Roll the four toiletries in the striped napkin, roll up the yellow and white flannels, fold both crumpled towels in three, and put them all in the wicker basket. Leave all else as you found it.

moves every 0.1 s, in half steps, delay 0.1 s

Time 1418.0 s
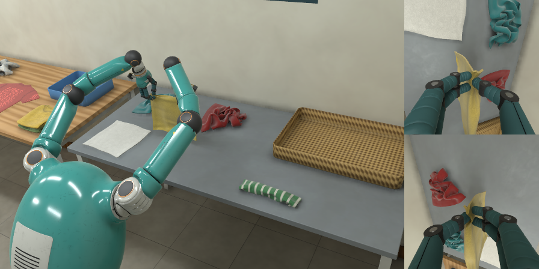C534 R464725647517594529452534419000t500490644i512508644m488507645e470697561 L421724670516594529547466581000t500509644i512492644m488492644e344694633

hold
hold
hold
hold
hold
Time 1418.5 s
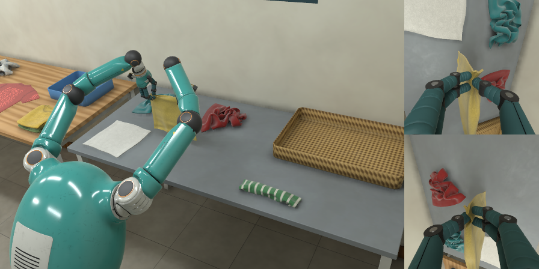C534 R464725647517594529452534419000t500490644i512508644m488507645e470697561 L421724670516594529547466581000t500509644i512492644m488492644e344694633

hold
hold
hold
hold
hold
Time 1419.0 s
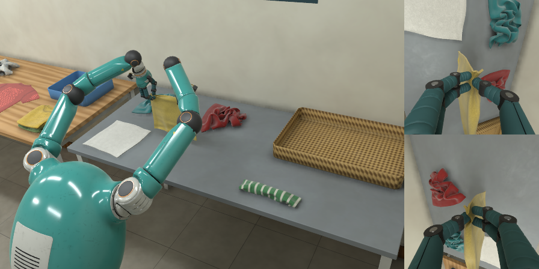C534 R464725647517594529452534419000t500490644i512508644m488507645e470697561 L421724670516594529547466581000t500509644i512492644m488492644e344694633

hold
hold
hold
hold
hold
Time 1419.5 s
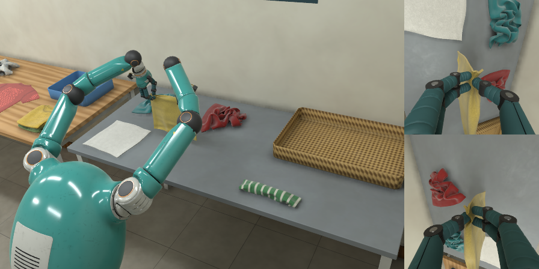C534 R464725647517594529452534419000t500490644i512508644m488507645e470697561 L421724670516594529547466581000t500509644i512492644m488492644e344694633

hold
hold
R499504498 L498506496
R497510495 L497512495
R495518491 L496518493
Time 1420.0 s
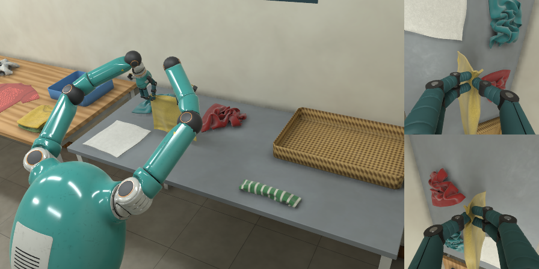C534 R463726646517594529453534419000t500490644i512508644m488507645e471697561 L421725670516594529547466581000t500509644i512492644m488492644e343695634

R494522489 L493522492
R494522489 L493522490
R495520491 L493520490499502498500
R497520490498500501500 L495518491497500499500
R496518493496498502500 L497518495496500502500
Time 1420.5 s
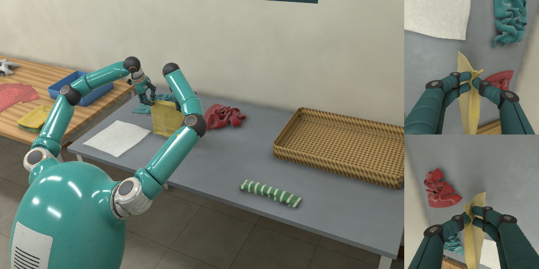C534 R462731644517594529452534419000t500490644i512508644m488507645e475700558 L419731667517594529547466581000t500509644i512492644m488492644e339697636

R497516495 L497518495
R496516493496500502500 L496518493496500502500
R495518491 L495518491
R493520488496500502500 L494520489496500502500
R492522486496500502500e509502491 L491522487
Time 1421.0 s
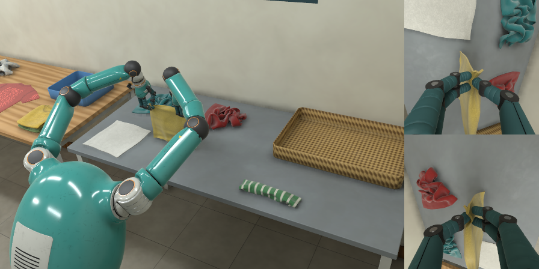C534 R461736641515595526452530418000t500490644i512508644m488507645e477702558 L418736665515595526548470582000t500509644i512492644m488492644e338699638

R490524482496500502500 L489524483496500502500
R490524481496500502500 L488524482496500502500
R489526479496500502500 L489524479496500502500e486500503
R487530475495500503500 L487530475495500503500
R484536470493500504500 L484536470493500504500
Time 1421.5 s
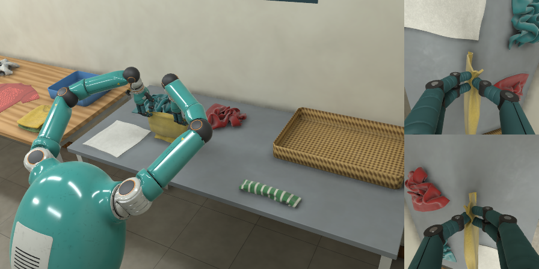C534 R458744636514596523452527417000t500490644i512508644m488507645e480704555 L415743660514596523549473583000t500509644i512492644m488492644e334700639

R482538467493500504500 L481540469493500504500i500514494
R480540468493500504500 L480540468493500504500
R480540468493500504500 L480540468493500504500
R482538467493500504500 L480538468493500504500
R482538467493500504500e511506487 L482538467493500504500
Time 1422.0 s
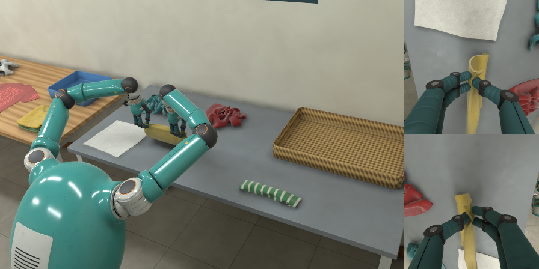C534 R452754627510598517451520415000t500491644i512508644m488507645e484708552 L409754651510598517549480585000t500509644i512492644m488491644e329704641

R483538468491500505500 L482538467493500504500
R483536468489500506500 L481536469489500506500
R481536469488500507500 L482534471488500507500m500515494
R482534471488500507500 L484534470489500508500
R483534468488500507500i500485493 L483536468489500508500
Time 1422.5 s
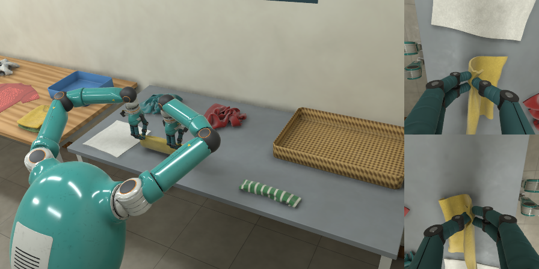C534 R447764618505600508450510414000t500491644i512508645m488507645e486711550 L405763642505600509550490586000t500509644i512492645m488492645e327708643

R483536468489500508500 L483534468488500507500t500480489i500515493m500515493
R484534470489500508500 L481532469486500508500
R485528472484500509500 L483528473484500509500
R485522476481498510500 L487524475482500510500
R487520480479498511500 L489520479481500510500
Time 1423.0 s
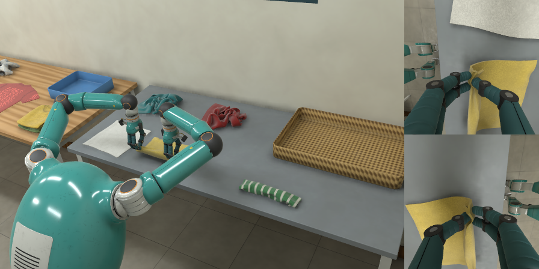C534 R443772610497600495450494414000t500491644i512508645m488507645e487715551 L400771634497600495550506586000t500508643i512491645m488491645e327712644

R490518481479500511500 L490518481479502511500
R492516486479500511500e495512512 L492516486477502512500
R495512491478500514500e492512515 L495514491478500514500e516512500
R498508496478500514500e490514519 L496508497478500514500
R499506498477500512500e487514523 L500504500478500514500
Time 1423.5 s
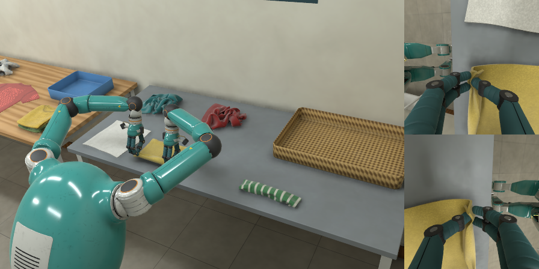C534 R440776606486596475452471417000t500491643i512508645m488508645e485719554 L398775630486596475549529583000t500508643i512491645m488491645e331716645

R501504502477500512500 L500506500475500513500
R502504504476500515500 L501506502475500513500
R502506504476500515500m500484492 L500506504478500514500m500516492
R502504504479500511500 L502504504480500513500
R501502502482500510500 L501504502482500510500
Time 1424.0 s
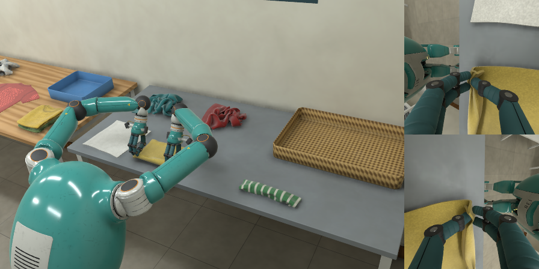C534 R440777606474586455457448426000t500492643i512509645m488508645e481724561 L398776630474586456543551574000t500507643i512491645m488491645e339722644

R501502502488500507500 L500502500486500508500
R500500500493500504500 L500500500
hold
R500500500
hold
hold
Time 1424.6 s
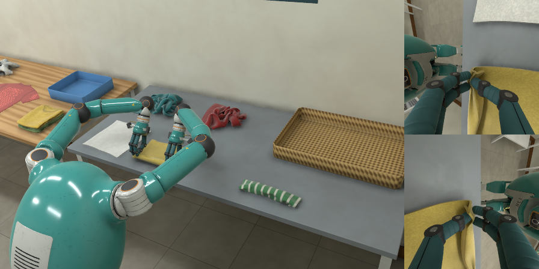C534 R440777606471582450459442429000t500492643i512509645m488508646e480726563 L398776630471582451542557571000t500507643i512491645m488491645e341723644

R501504502495500503500 L501502502493500504500
R503506505488500507500 L502504504488500507500e522506495
R505510509485500510500e479512525 L505510509485500510500
R505510513487498509500e475506525 L505510513485500510500e535510488
R507510512488498507500e473504526 L507512512487500509500e535510485
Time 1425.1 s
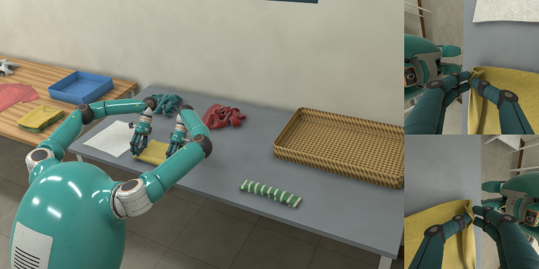C534 R441778608467575443463434435000t500492643i512509645m488508646e476728568 L398778632466574442537567564000t500507643i512491645m488491645e347726642

R507510512489500506500e472504524 L507508512489500506500e533508489
R508510514493500504500e475500521 L507510512493500504500e528510489
R508508514496500502500e478494519 L507508512e522508490
R506504511498500501500e483492514 L507506510498500501500e520502491
R504502507e487492509 L505504509e517498493
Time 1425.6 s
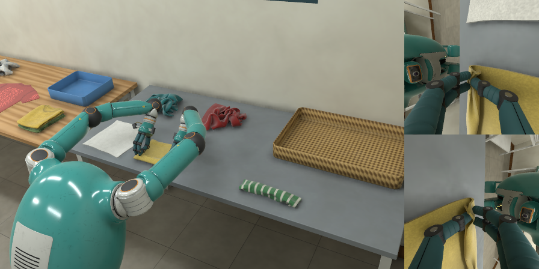C534 R443780611464570438465428440000t500492643i512509645m488508646e469728573 L400780635464570438535572560000t500507643i512491645m488491645e355728639

R502502504 Le512496496
R501500502
hold
hold
R503504505502500499500 L503504505504500498500
R505508509504500498500 L506506511505500497500
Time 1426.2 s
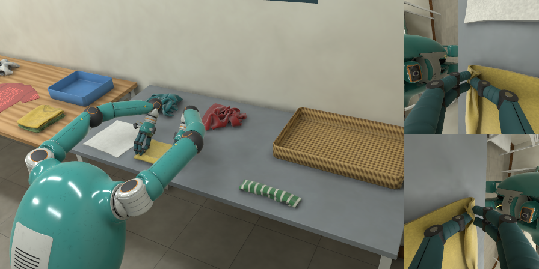C534 R443780612464570438465429439000t500492643i512509645m488508646e468727574 L401780635464570438535572560000t500507643i512491645m488491645e356727638

R504506507
hold
L502502499
hold
hold
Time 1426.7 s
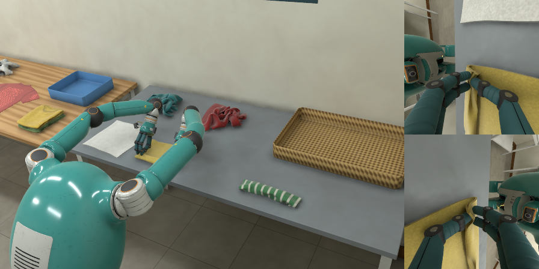C534 R444781613465571439464430438000t500492643i512509645m488508646e468728574 L401781637465571440536570562000t500507643i512491645m488491645e356727638

R500500500505502497500 L500500500505500497500
R500498500511502494500 L500500500511500494500
R499496498518500490500 L500498500517500489500
R499498498525500487500 L500498500524500485500
R499498498530500484500t500518491i500485493m500485493e536458462 L500496500529500482500t500483491i500515493m500515493
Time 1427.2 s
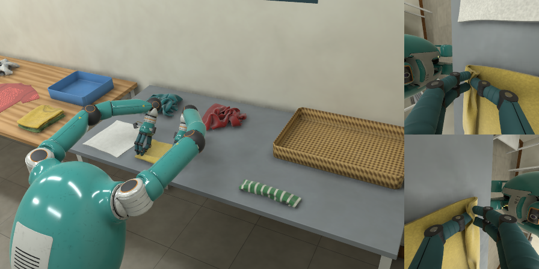C534 R444782613469579447460438432000t500492643i512509645m488508646e473723569 L402781637469579447540561568000t500507643i512491645m488491645e350722641

R499498498531502481500t500517491i500486493m500486493 L500498500530500484500t500484491
R500498500531502481500t500513494i500489495m500489495 L500500500530500484500t500487494i500512495m500512495
R501498502530500484500t500510495i500491496m500491496 L500500500529500482500t500490495i500509496m500509496
R501498502530500484500t500509496i500493497m500493497 L501498502529500482500t500492496i500508497m500508497
R501500502529500482500t500503499i500497499m500498499e517470468 L502500504529500482500t500497499i500503499m500503499
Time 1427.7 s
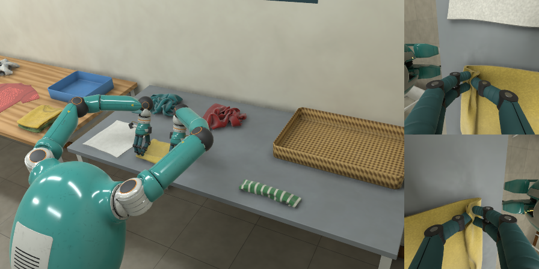C534 R444781613483594471452467419000t500491643i512509645m488508646e481714559 L402781637483594471548533581000t500508644i512491645m488491645e338712642

R501500502525500487500t500496502i500504501m500505501 L501500502525500484500t500505502i500497501m500497501
R501500502518500490500i500503501m500504501 L501500502519500490500
R501500502514502492500t500491501i500508501m500508500 L502500504514498492500t500510501i500492501m500492501e485482497
R502500504512502493500t500494501i500504501m500503500 L502502504512498493500t500505501i500496501m500496501
R501500502511500494500t500494500i500505500m500505500 L499500503511500494500t500505500i500492500m500492500
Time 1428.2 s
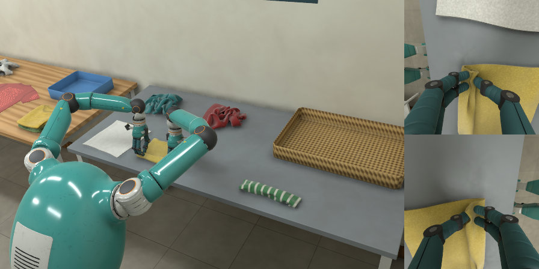C534 R445782614494599490449488415012t500485645i512514646m488514646e483710554 L403781638494599490550512586012t500515645i512486646m488486646e332707642

R501500502509500495500t500498500 L499502503509500495500i500494500m500494500
R501500502505500497500i500502500 L501502502i500494500m500494500
L500500500502500499500
L500500500
Li500501500m500501500
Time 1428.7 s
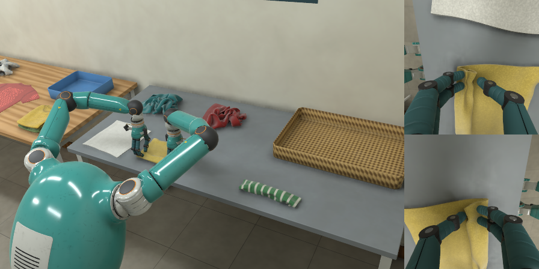C534 R445781615497600495449494414019t500481646i512517646m488517646e484709553 L403781639497600495550505586023t500518645i512479646m488479646e331706642

Lt500495498i500503499m500503499
Lt500488496i500509498m500509498
Lt500483493i500513496m500513496
Lt500487495
Lt500495499i500505499m500505499
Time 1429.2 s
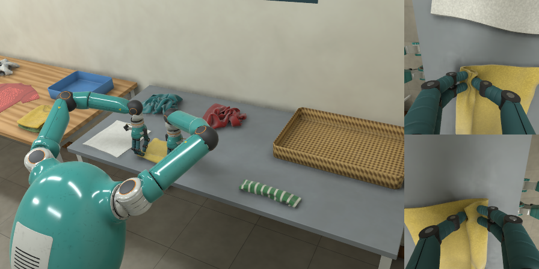C534 R445781615497600495449494414019t500481646i512517647m488517646e484709553 L403781639497600495550505586003t500508642i512487644m488487644e331706642

Lt500499500i500502500m500502500
Lt500501501i500500501m500500501
Lt500501501
R500500500502500499500t500499500i500501500m500501500 Lt500501501
R501500502503500496500 L501500502502500499500t500504502i500498501m500498501
R501498502504500495500t500497500i500504500m500504500 L502500504505500497500t500510502i500494501m500494501
R502498504505498497500t500497500i500503500 L502500504507500496500t500512502i500493501m500493501
R504498503507500496500t500495500i500505500m500505500 L502498504507500496500t500510501i500492501m500493501
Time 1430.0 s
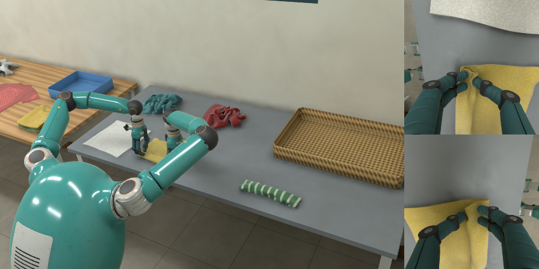C534 R445781615499600498449498414022t500480646i512519647m488519646e484709552 L403781639499600498550503586014t500515645i512484646m488483646e331706642

R504500503507500496500 L502498504507500496500t500507500i500493500m500494500
R503498505509500495500t500495500i500505500m500505500 L503498505507502496500t500506500i500494500m500494500
R503498505507500496500 L503498505506502494500t500505500
R502498504506500494500t500496500i500504500m500504500 L502498504506500494500t500505500i500496500m500496500
R501500502504500495500t500498500 L501498502507500496500t500503500i500498500
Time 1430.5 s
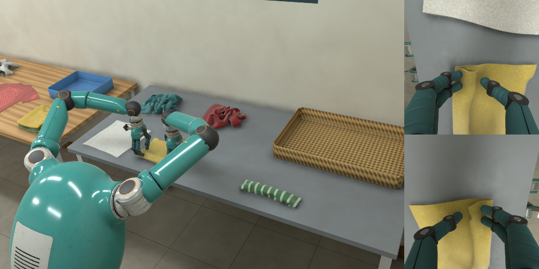C534 R446781617503600504450505414035t500474646i512525647m488525646e484708551 L404780641503600504551495586034t500526646i512475647m488475647e329705642

R501500502504500498500 L501498502
hold
hold
hold
R501494502e497492499 L500496500
R502488504i500499500m500499500e494486501 L501490502500498500500t500499500
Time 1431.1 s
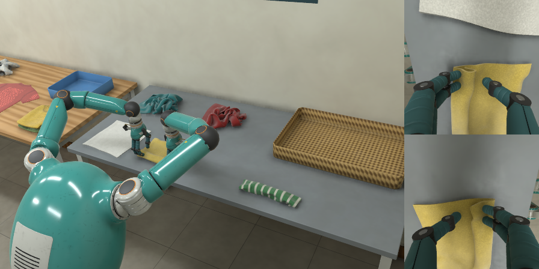C534 R446781617504600506450508414038t500472646i512527647m488527646e484707551 L404780641504600506551493586038t500528646i512473647m488473647e329704642

R503482510498498501500e495492503 L505482509498498501500
R508480519496498502500t500501500m500500501e493498508 L510480519496498502500m500501500
R515484535495500503500t500505499i500497499m500497499e486504521 L518486533495500503500t500496499i500503499m500504499
R520490550495500503500t500503500i500497500m500497500e480510534 L523492547493500504500t500498500i500503500m500503500
R523498556493500504500t500506499i500495499m500495499e476516540 L527496554493500504500t500494498i500504499m500504499
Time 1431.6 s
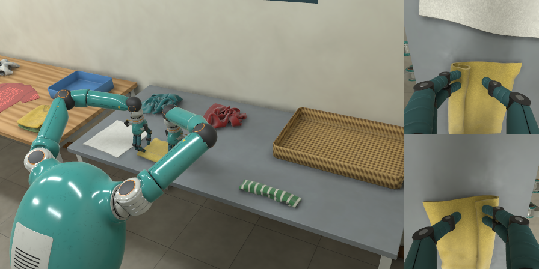C534 R449776623502600504450504414034t500474645i512525646m488526646e481707555 L407776646502600503550496586034t500526645i512474646m488475646e333705641

R526500556495500503500t500500501i500499500m500499500e473516542 L528500555495500503500t500500501i500501500m500501500
R523504556496500502500t500499500e473518538 L529504553
R522508554e473522538 L528508551t500502501
R521512552e471518534 L525512550i500500501
R520514550 L522516545
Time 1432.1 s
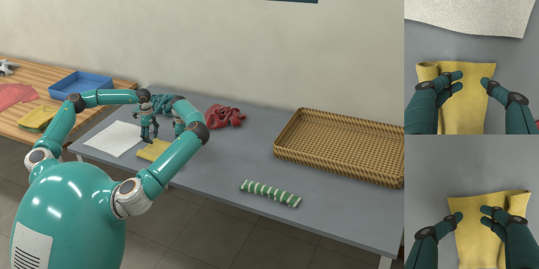C534 R455777637500600499450499413031t500475645i512523646m488524646e473712566 L414777660500600499550500587032t500525646i512476646m488476646e343711640

R514518534502500499500 L513518529
R508520514 L508520514
R504518503 L504518503
R500512500 L500514500501500502500
hold
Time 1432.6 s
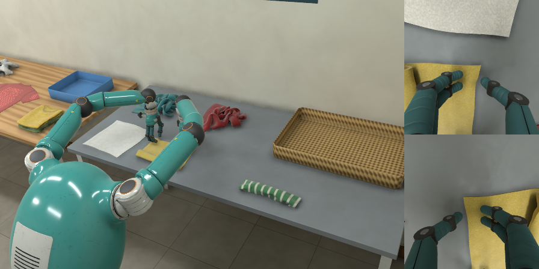C534 R458782643500600500450500413032t500475645i512524646m488524646e471716569 L417781666500600500550500587032t500525646i512476647m488476646e347715640

R500502500
hold
hold
R498504496 L499502498
R497506495 L499504494
R496508493 L498506492
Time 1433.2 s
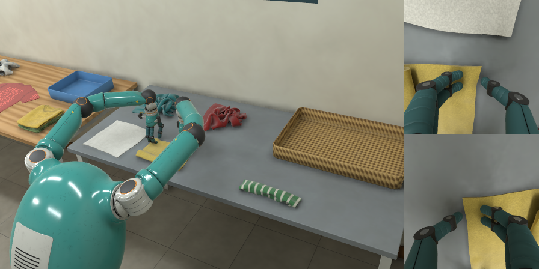C534 R457783643500600500450500413032t500475645i512524646m488524646e471716569 L417782665500600500550500587032t500525646i512476647m488476646e347715640

R497506495 L496506493
R498504496 L498504496499500498500i500499500
R499504498i500501501 Li500498500m500499501
Ri500502501m500501501 Li500497500
hold
